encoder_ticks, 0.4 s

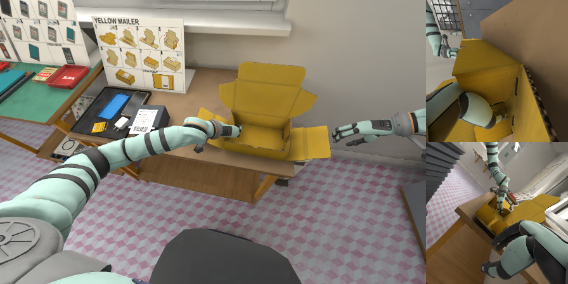R joints 53 65 -40 73 150 -86 -59, 551 -294 777, 2 25 -97, 6 97 25, 32, tips 12 17 105, 18 62 106, 3 62 106. L joints 48 43 -50 105 40 -41 -24, 568 62 729, 74 -1 -67, -1 100 -2, 0, tips 13 -35 103, 17 -44 105, 1 -42 104. Torso joints 150. Base. Head 14 45. Camera 198 19 1244, 49 18 -86, 24 -97 -6
2652,2789,1597,2876,3758,1074,1373,32,12,17,105,18,62,106,3,62,106,2589,2538,1474,3242,2509,1585,1773,0,13,-35,103,17,-44,105,1,-42,104,150,0,0,2048,2210,2558

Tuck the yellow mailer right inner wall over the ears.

2603,2733,1651,2852,3751,1074,1346,48,12,9,105,18,70,106,4,69,106,2587,2535,1472,3232,2504,1595,1767,0,19,-64,87,16,-20,91,4,-33,99,149,0,0,2048,2209,2558
